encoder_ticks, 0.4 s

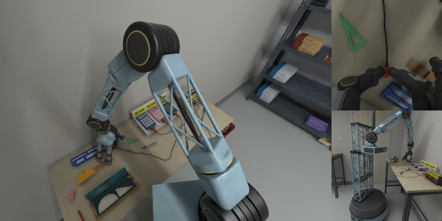R joints -26 47 28 109 -38 34 -76, 473 467 901, -1 0 -100, -92 40 0, 4, tips 0 -16 175, 30 100 174, 0 12 177, -30 103 172. Torso joints 589. Base. Camera 17 197 1737, 64 -7 -76, -10 -99 0
1747,2582,2371,3291,1613,2434,1180,4,0,-16,175,30,100,174,0,12,177,-30,103,172,589,0,0,2048

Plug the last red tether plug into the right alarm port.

1841,2479,2427,3338,1703,2482,1168,0,0,10,161,30,96,175,0,-26,153,-30,95,176,589,0,0,2048
